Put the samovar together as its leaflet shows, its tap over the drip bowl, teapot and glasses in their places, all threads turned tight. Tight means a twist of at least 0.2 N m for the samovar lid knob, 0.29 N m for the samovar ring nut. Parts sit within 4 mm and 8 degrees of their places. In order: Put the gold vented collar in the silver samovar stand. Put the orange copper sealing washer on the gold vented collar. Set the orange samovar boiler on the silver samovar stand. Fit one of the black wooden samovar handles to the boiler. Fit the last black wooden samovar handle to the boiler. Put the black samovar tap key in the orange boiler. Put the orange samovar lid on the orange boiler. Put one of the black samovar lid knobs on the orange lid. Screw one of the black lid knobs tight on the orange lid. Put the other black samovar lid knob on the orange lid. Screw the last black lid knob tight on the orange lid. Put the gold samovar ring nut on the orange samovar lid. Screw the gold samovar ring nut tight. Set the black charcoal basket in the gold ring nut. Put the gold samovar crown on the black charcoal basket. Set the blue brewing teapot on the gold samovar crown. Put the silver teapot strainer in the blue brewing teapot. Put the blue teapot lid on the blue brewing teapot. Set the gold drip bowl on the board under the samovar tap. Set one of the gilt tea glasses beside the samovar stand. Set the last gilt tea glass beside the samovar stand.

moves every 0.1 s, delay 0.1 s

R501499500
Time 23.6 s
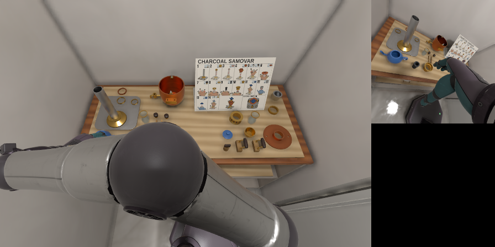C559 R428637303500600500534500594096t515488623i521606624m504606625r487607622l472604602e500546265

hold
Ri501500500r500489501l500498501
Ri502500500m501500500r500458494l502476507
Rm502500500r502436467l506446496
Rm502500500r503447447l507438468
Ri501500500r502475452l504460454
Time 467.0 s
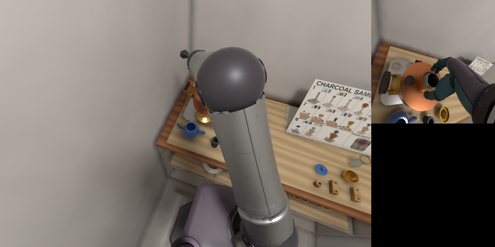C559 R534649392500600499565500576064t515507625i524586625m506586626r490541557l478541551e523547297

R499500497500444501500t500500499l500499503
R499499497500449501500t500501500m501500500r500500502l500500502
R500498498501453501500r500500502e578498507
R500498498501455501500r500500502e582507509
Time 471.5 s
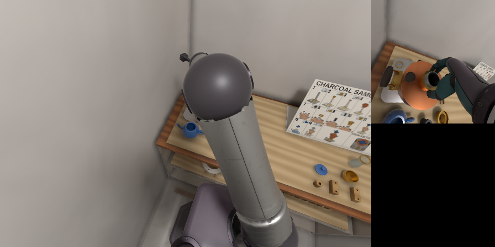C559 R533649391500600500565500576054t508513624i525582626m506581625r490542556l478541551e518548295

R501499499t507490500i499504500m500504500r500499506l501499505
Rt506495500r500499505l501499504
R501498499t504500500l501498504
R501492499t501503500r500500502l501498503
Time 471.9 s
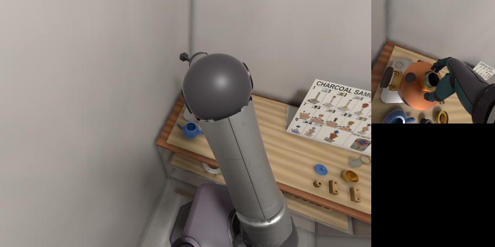C559 R533649391500600500565500576070t513503624i524588626m507588625r490541561l478540555e518548295

R500484499r500500502
R500479498r500500502l500500502
R500479498t500501500r500500502l500500501
R501485498r500500502l500501501
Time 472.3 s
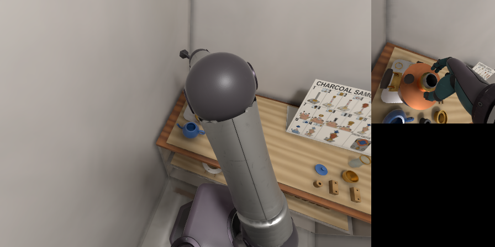C559 R533645392500600500565500576067t515506624i524588626m506588625r490540563l479538558e519546293

R501491499r500500502l501501501
hold
Rl500500501
hold
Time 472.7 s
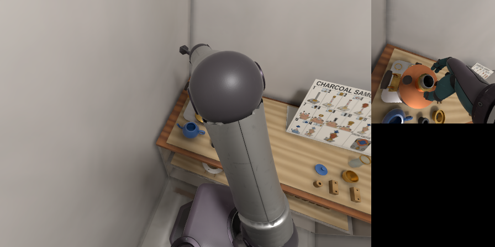C559 R533641392500600500565500576066t515506624i524588626m506588625r490540566l479539559e520545292

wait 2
R503493491t500504500i500496500m500496500
R506486482500501500500
R511481466500504500500t500501500i499500500m500499500
R514483453500507500500t501509500i499497500m500496499r500500499l501500499
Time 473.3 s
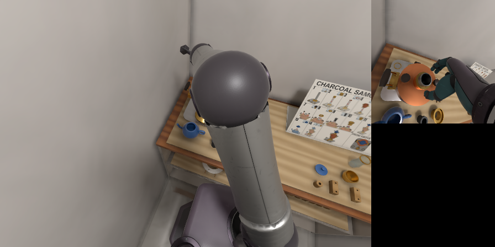C559 R534639388500600500566500575060t515509624i524585626m506584625r490540566l478539559e521543290

R516498442500511500500t500501500i499500500m500499500r500500501l501500500
R517515436500514500500t500508500i500496500m500496500r500500499l500500499
R515534438500517500500t500497500i501499500m500501500r500500501l500500501
R513546443500518500500m500501500
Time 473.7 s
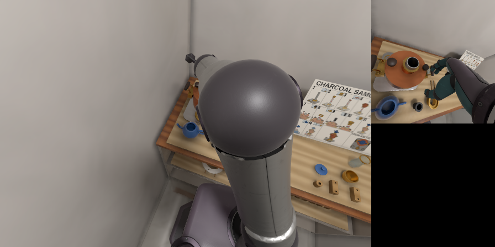C559 R539639370500600500575500566053t515514624i523583626m506582625r490540566l479539559e522537278

R510555449500519500500
R508561454500519500500
R505565460499519500500
R504567466499517500500
